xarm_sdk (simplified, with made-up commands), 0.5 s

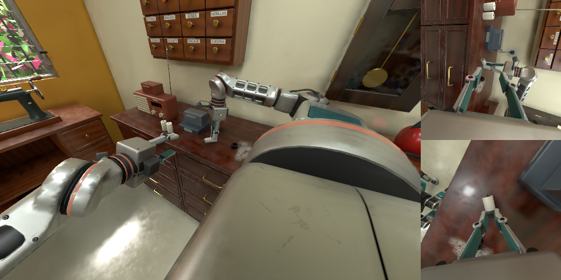R 450 -590 36, 6 7 -100, 73 -68 -1, 18. L 454 -315 166, 21 -91 -36, -7 -38 92, 50. Camera 145 -74 460, 43 -68 -59, -84 -54 0
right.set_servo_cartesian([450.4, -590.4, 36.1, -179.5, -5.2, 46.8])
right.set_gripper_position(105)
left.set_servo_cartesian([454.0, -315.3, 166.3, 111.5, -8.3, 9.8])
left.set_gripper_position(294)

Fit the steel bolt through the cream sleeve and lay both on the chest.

right.set_servo_cartesian([450.6, -593.3, 20.4, -180.1, -4.7, 46.6])
right.set_gripper_position(1)
left.set_servo_cartesian([453.9, -315.3, 166.4, 111.5, -8.3, 9.8])
